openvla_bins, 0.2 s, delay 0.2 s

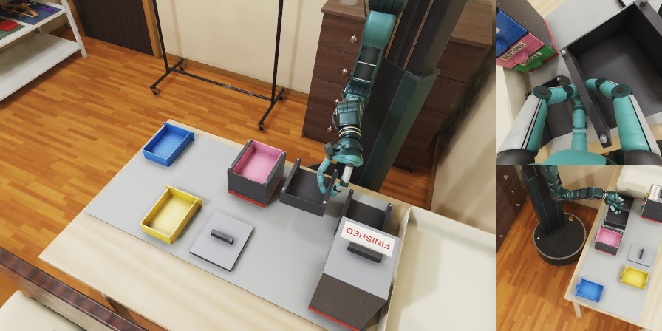R 243 76 986, -29 94 19, -17 -25 95, 5, tips 0 -7 148, 17 10 152, -5 3 151. Base. Camera 900, 1 -66 -76

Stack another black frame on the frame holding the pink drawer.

107 110 118 131 126 132 21 128 128 128 128 128 128 128 128 128 128 128 128
